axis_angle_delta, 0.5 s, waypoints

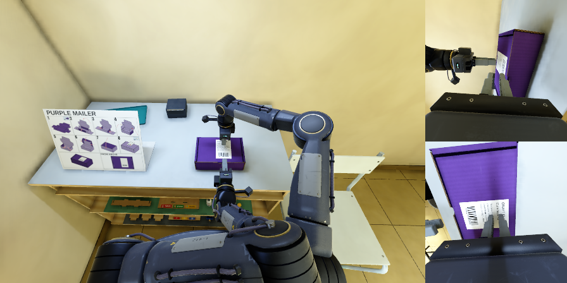R 578 -57 101, 0 0 -100, 100 -1 0, 11. L 445 -54 109, 98 -2 -17, -17 0 -99, 14. Base. Head 0 50. Camera 51 -1 740, 64 0 -77, 0 -100 0

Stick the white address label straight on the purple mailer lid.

right position: -2.6 -0.1 -1.9
left position: -2.1 0.1 1.2; rotation: 0.46 -0.16 0.87 0.1
base: 0.0 0.0 0.0
head: 0.1 0.0
